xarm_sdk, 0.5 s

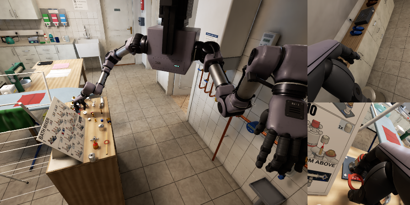R 279 -647 102, 0 0 -100, 31 -95 -1, 32, tips 15 22 124, 22 69 126, 5 68 125, -12 42 58, -28 40 52. L 593 425 530, 0 0 -100, -100 0 0, 96, tips 15 12 123, 26 -105 124, 5 -106 125, -16 -106 122, -40 -102 103. Base. Camera 933 256 831, -77 -31 -57, -39 92 3
right.set_servo_cartesian([278.7, -646.7, 101.7, -179.7, 0.1, 18.3])
right.set_gripper_position(279)
right.move_thumb(14.9, 21.7, 124.2)
right.move_index(22.4, 68.7, 125.6)
right.move_middle(5.0, 67.8, 125.2)
right.move_ring(-11.6, 41.8, 57.7)
right.move_little(-27.6, 39.6, 51.8)
left.set_servo_cartesian([592.6, 424.8, 529.8, -180.0, 0.0, -90.0])
left.set_gripper_position(850)
left.move_thumb(15.0, 12.0, 123.1)
left.move_index(25.9, -105.4, 124.4)
left.move_middle(5.0, -106.2, 125.3)
left.move_ring(-16.1, -106.3, 121.7)
left.move_little(-39.7, -102.0, 103.2)
base.move(0.0, 0.0, 0.0)

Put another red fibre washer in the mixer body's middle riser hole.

right.set_servo_cartesian([241.6, -769.1, 116.1, -180.2, 0.4, -11.3])
right.set_gripper_position(149)
right.move_thumb(15.9, 28.6, 123.2)
right.move_index(22.5, 65.0, 125.0)
right.move_middle(5.0, 64.1, 123.8)
right.move_ring(-11.5, 41.9, 57.6)
right.move_little(-27.4, 39.7, 51.7)
base.move(0.0, -0.1, 0.0)
